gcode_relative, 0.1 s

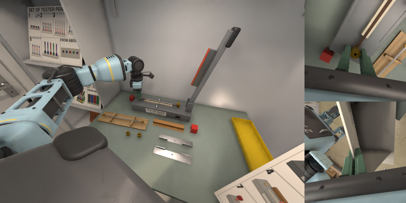R 353 -311 281, -41 28 -87, 72 -49 -50, 3. L 555 440 89, 1 -1 -100, -78 -62 0, 21. Base. Head 37 39. Camera 174 51 483, 62 46 -63, 60 -80 0

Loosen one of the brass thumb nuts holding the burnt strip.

T1 G91 G1 X0.0 Y0.0 Z0.0 A0.0 B0.0 C0.0 S0.3
T2 G91 G1 X0.0 Y0.0 Z0.0 A0.2 B-0.2 C0.1 S0.1
